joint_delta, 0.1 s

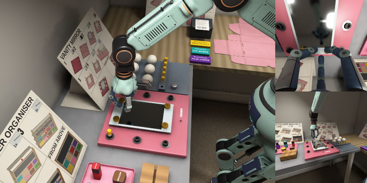R joints -13 43 78 -3 50 -45, 569 133 107, 1 0 -100, 51 86 0, 22, tips 0 -19 146, 17 10 146, -16 10 146. Torso joints 277. Base. Camera 407 822 841, 12 -72 -68, -99 -17 1

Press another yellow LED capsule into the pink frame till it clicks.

R543460585504457456501t500500500i500500500m500500500
